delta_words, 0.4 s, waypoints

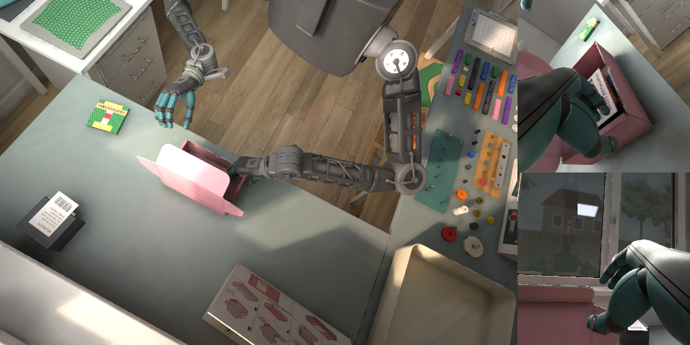R -125 776 419, -6 49 -87, -59 -72 -36, 49, tips 15 15 124, 21 79 126, 4 79 125, -12 79 122. L 74 947 328, -9 98 -20, 92 1 -40, 33, tips 15 -22 124, 21 -71 125, 3 -70 125, -12 -71 122. Base. Camera 1814, 12 93 34, 99 -13 0

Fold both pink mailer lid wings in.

R left 75 down 34 away 29 tipnear 1 cw 1 tipright 26 open 1t500500500i500500500m500500500r500500500 L right 25 up 38 tipaway 13 ccw 17 tipleft 10 open 17t500508500i500491500m500491500r500491500 B500500500
